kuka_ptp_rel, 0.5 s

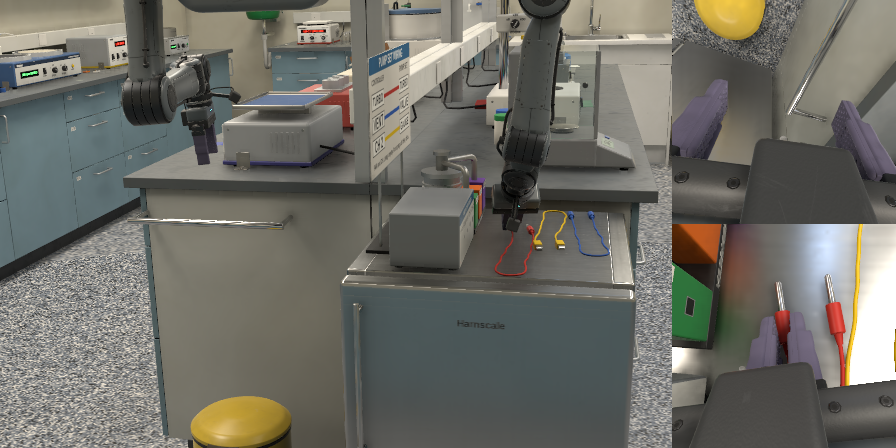R joints -22 69 -75 82 51 0 73, 149 -501 30, 69 7 -72, 10 -100 0, 12. L joints -23 -4 0 121 4 -94 89, 317 226 154, 8 -7 -99, 99 8 7, 94. Torso joints 670. Base. Camera -1777 -414 562, 95 15 -27, 14 -99 -3

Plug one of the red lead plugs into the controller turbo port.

R: PTP_REL {A1 -5.70, A2 6.65, A3 -6.06, A4 -2.03, A5 5.91, A6 19.99, A7 -11.98}
R: GRIP(0.0)
L: PTP_REL {A1 -0.01, A2 -0.01, A3 0.08, A4 0.05, A5 -0.01, A6 -0.05, A7 -0.07}
